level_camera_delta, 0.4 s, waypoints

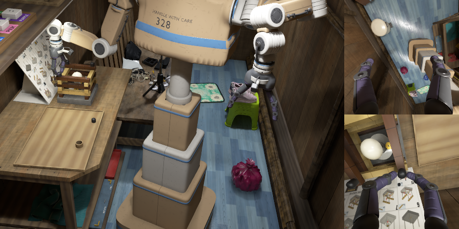R -503 933 1647, 0 100 0, -32 0 -95, 21, tips 0 -19 145, 0 19 146. L 307 646 971, 0 100 0, -92 0 39, 126, tips 0 75 146, 0 -74 147. Base. Camera 1113, 4 57 82, 100 -7 0

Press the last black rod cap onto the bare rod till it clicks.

R500493500500500500505t500498500i500502500 L500500500 B500500500
